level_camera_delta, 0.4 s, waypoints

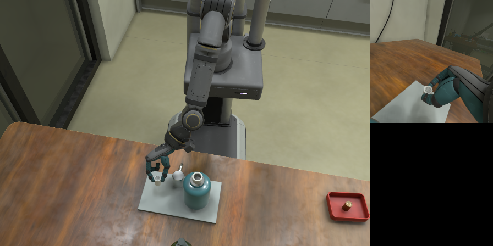R -82 952 534, 0 83 -56, -100 0 -1, 7, tips 13 25 104, 13 52 105, 6 37 57. Base. Camera 1026, 0 79 62, 100 0 0

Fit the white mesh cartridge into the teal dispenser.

R531392492500500500493t501513496i502488496m500500497
